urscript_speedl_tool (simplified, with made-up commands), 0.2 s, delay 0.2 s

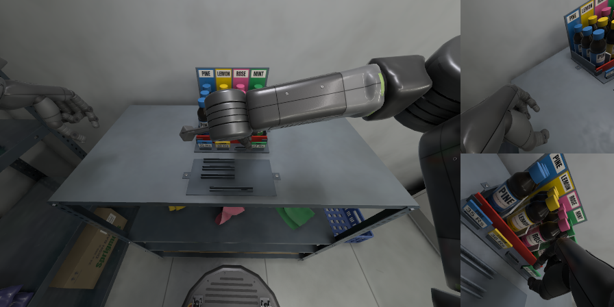R 57 317 337, 37 92 11, 3 -13 99, 6, tips 15 32 124, 16 63 126, 7 43 74, -10 41 65, -21 39 59. L -348 237 293, 18 98 0, -1 0 -100, 22, tips 15 -21 124, 15 -73 126, 6 -43 74, -10 -40 66, -22 -39 59. Base. Head 2 40. Camera 1291, 0 74 67, 100 0 0

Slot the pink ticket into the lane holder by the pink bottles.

right: speedl(in_tool([-0.232, 0.071, 0.103, 0.00, 0.05, 0.00]), a=5)
right: rq_move(238)
right: set_thumb([0.000, 0.000, 0.000])
right: set_index([0.000, 0.000, 0.000])
right: set_middle([0.000, 0.000, 0.000])
right: set_ring([0.000, 0.000, 0.000])
right: set_little([0.000, 0.000, 0.000])
left: speedl(in_tool([0.000, 0.000, 0.000, 0.00, 0.00, 0.00]), a=5)
left: rq_move(197)
left: set_thumb([0.000, 0.000, 0.000])
left: set_index([0.000, 0.000, 0.000])
left: set_middle([0.000, 0.000, 0.000])
left: set_ring([0.000, 0.000, 0.000])
left: set_little([0.000, 0.000, 0.000])
set_base([0.000, 0.000, 0.00])
set_head([0.00, 0.00])
